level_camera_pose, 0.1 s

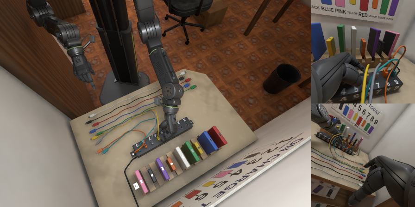R -266 617 403, 21 95 -21, 25 -26 -93, 60, tips 13 -11 103, 13 88 104, 5 36 63, -9 33 56, -18 33 50. L 22 696 171, -58 68 -44, -58 3 81, 2, tips 11 -30 104, 14 -51 106, 6 -37 53, -9 -36 47, -19 -35 43. Base. Camera 759, 1 90 43, 100 -1 0
R434654351521595479525474407060t500500500i500500500m500500500r500500500l500500500 L506674293442568456442503581002t500500500i500500500m500500500r500500500l500500500 B500500500

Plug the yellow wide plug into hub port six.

R434654350521596479525474407060i500501500m501500500 L505676292440569459442499581000t505466481i506534480l501500501
